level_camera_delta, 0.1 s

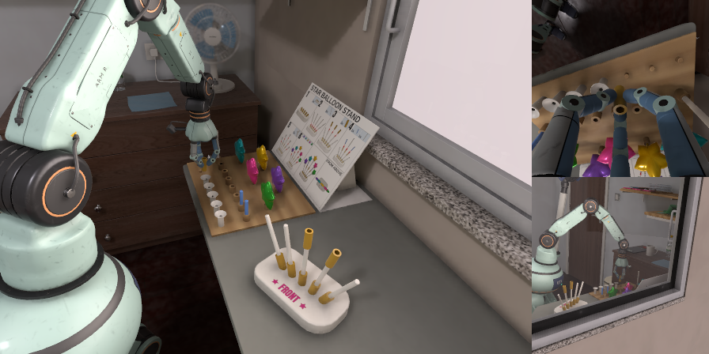R -183 562 923, 0 100 0, 46 0 89, 11, tips 0 -14 146, 11 6 146, -12 7 147. Base. Camera 652, 2 56 83, 100 -3 0

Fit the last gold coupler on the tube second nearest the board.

R523480464497493500489t500508496i490495495m511493494 B500500500
